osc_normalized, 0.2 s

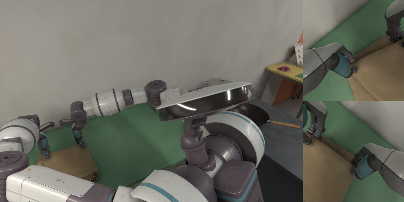R 825 29 92, -40 12 -91, 86 -28 -42, 4, tips 20 47 152, 31 70 154, 7 73 154. L 894 210 91, -41 13 -90, -86 28 43, 1, tips 26 -50 151, 31 -72 154, 6 -70 153. Base. Camera -58 430 962, 55 -65 -53, -76 -65 3

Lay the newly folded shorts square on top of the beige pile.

[0.087, -0.028, -0.071, 0.021, 0.045, -0.012, 1.00, 0.000, 0.000, 0.000, 0.000, 0.000, 0.000, 0.000, 0.000, 0.000, 0.089, -0.032, -0.073, 0.013, 0.042, 0.001, 1.00, 0.000, 0.000, 0.000, 0.000, 0.000, 0.000, 0.000, 0.000, 0.000, 0.000, 0.000, 0.000]
